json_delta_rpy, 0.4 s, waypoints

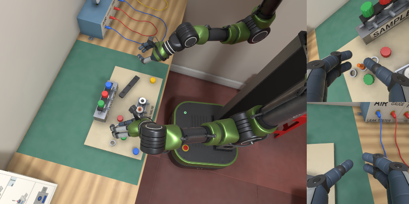R 521 -129 93, 67 -36 -65, -29 -93 22, 16, tips 0 -17 146, 12 16 147, -12 16 147. L 581 233 92, 72 -17 -68, -59 -67 -45, 20, tips 0 19 145, 12 -19 146, -12 -18 146. Camera 519 484 880, -8 -42 -90, -99 -6 11

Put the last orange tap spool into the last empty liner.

{"right": {"thumb": {"thumb_x": 0.0, "thumb_y": -0.2, "thumb_z": 0.1}, "index": {"index_x": 0.0, "index_y": 0.2, "index_z": 0.0}, "middle": {"middle_x": 0.0, "middle_y": 0.3, "middle_z": -0.3}}, "left": {"position": {"x": 10.9, "y": 7.7, "z": -40.6}, "thumb": {"thumb_x": 0.0, "thumb_y": 0.1, "thumb_z": 0.0}, "index": {"index_x": 0.0, "index_y": 0.8, "index_z": 0.0}, "middle": {"middle_x": 0.0, "middle_y": 0.0, "middle_z": 0.1}}}
